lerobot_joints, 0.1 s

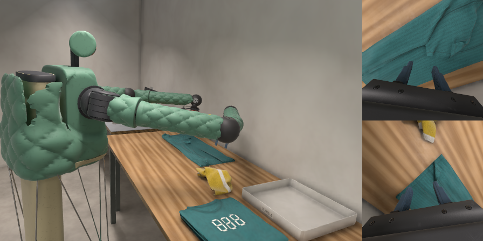R joints 78 51 -82 89 94 -98 -7, 811 -360 123, -25 7 -97, -67 71 22, 52. L joints 83 17 -85 67 88 -94 -9, 928 -5 134, -12 0 -99, 86 50 -11, 49. Torso joints 651. Base. Camera -517 -1306 644, 69 68 -23, 71 -71 5
{"right_j1.pos": 78.0, "right_j2.pos": 51.3, "right_j3.pos": -81.6, "right_j4.pos": 88.7, "right_j5.pos": 94.0, "right_j6.pos": -97.6, "right_j7.pos": -6.6, "right_grip.pos": 47, "left_j1.pos": 82.8, "left_j2.pos": 16.5, "left_j3.pos": -85.3, "left_j4.pos": 67.5, "left_j5.pos": 87.6, "left_j6.pos": -93.7, "left_j7.pos": -9.1, "left_grip.pos": 45, "t1.pos": 650.9, "forward.pos": 0.0, "left.pos": 0.0, "turn_left.pos": 0.0}

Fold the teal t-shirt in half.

{"right_j1.pos": 78.1, "right_j2.pos": 50.7, "right_j3.pos": -81.6, "right_j4.pos": 87.3, "right_j5.pos": 92.5, "right_j6.pos": -96.9, "right_j7.pos": -10.6, "right_grip.pos": 45, "left_j1.pos": 82.6, "left_j2.pos": 16.8, "left_j3.pos": -85.2, "left_j4.pos": 71.2, "left_j5.pos": 86.9, "left_j6.pos": -92.7, "left_j7.pos": 3.0, "left_grip.pos": 45, "t1.pos": 650.1, "forward.pos": 0.0, "left.pos": -0.1, "turn_left.pos": 0.0}
